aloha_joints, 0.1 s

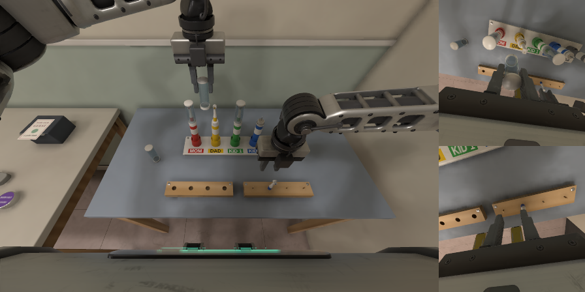R joints 86 48 -103 129 -103 79 -97, 319 -152 140, 0 0 -100, -1 -100 0, 32. L joints 100 17 -88 81 -81 96 -116, 478 44 302, -1 0 -100, 0 -100 0, 28. Torso joints 453. Base. Head 0 54. Camera 113 0 536, 58 0 -81, 0 -100 0
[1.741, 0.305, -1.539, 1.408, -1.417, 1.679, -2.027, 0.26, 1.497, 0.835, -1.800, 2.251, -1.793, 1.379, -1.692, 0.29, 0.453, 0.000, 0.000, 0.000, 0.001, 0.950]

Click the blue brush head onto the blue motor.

[1.754, 0.194, -1.537, 1.239, -1.421, 1.691, -2.083, 0.20, 1.472, 0.933, -1.843, 2.328, -1.860, 1.358, -1.702, 0.29, 0.453, 0.000, 0.000, 0.000, 0.001, 0.950]
